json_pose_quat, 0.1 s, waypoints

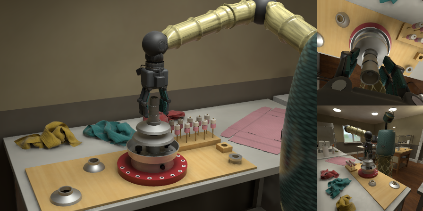R 676 -86 238, -2 1 -100, -49 -87 0, 65. Base. Camera -53 1019 715, 51 -79 -33, -84 -55 3
{"arm": {"position": [0.676, -0.086, 0.238], "rotation": [0.001, -0.967, 0.254, 0.008], "gripper": 0.065}, "base": [0.000, 0.000, 0.000]}

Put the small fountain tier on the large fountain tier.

{"arm": {"position": [0.683, -0.081, 0.281], "rotation": [0.000, -0.966, 0.259, 0.006]}}
